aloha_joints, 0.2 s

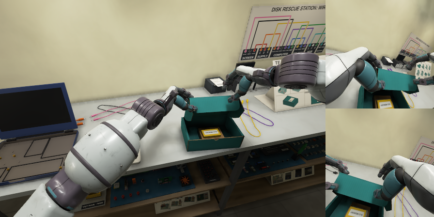R joints 129 46 -76 123 48 -82 91, 761 -64 244, 33 26 -91, 94 -19 29, 49, tips 21 23 153, 30 93 155, 6 93 154. L joints 104 60 -62 115 73 -31 74, 779 95 206, 9 -86 -51, -99 -1 -15, 43, tips 20 -26 153, 30 -89 155, 6 -90 155. Torso joints 286. Base. Camera 249 325 586, 80 -16 -58, -21 -98 -2
[1.824, 1.049, -1.085, 2.006, 1.279, -0.545, 1.297, 0.36, 0.020, -0.026, 0.153, 0.030, -0.089, 0.155, 0.006, -0.090, 0.155, 2.259, 0.806, -1.326, 2.144, 0.837, -1.436, 1.584, 0.41, 0.021, 0.023, 0.153, 0.030, 0.093, 0.155, 0.006, 0.093, 0.154, 0.286, 0.000, 0.000, 0.000]

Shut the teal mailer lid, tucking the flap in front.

[1.823, 1.048, -1.085, 2.006, 1.274, -0.545, 1.299, 0.23, 0.019, -0.030, 0.153, 0.030, -0.089, 0.155, 0.006, -0.086, 0.154, 2.248, 0.897, -1.292, 2.163, 0.896, -1.402, 1.623, 0.41, 0.021, 0.024, 0.153, 0.030, 0.093, 0.154, 0.006, 0.092, 0.154, 0.285, 0.000, 0.000, 0.000]
